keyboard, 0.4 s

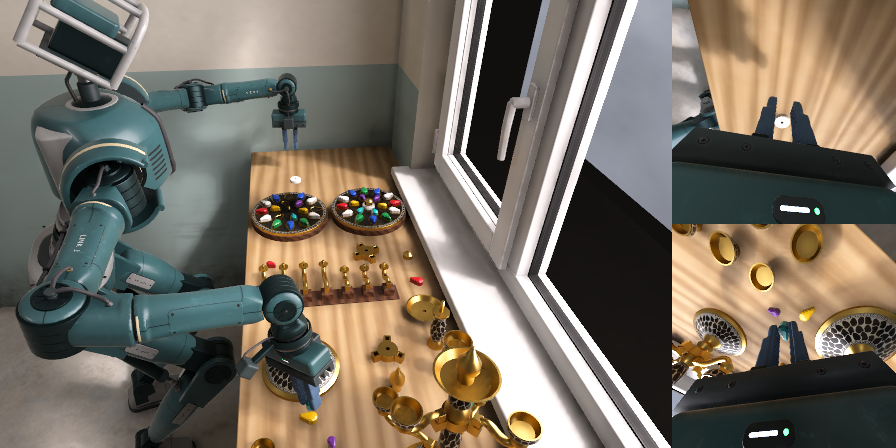R -42 712 497, 19 97 -14, -77 24 59, 14. L -151 722 1499, 1 100 0, 100 -1 1, 21. Base. Camera 1505, 0 57 82, 100 0 0

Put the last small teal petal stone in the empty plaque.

R> a14 r68 w73 k5 q26 j4 x7
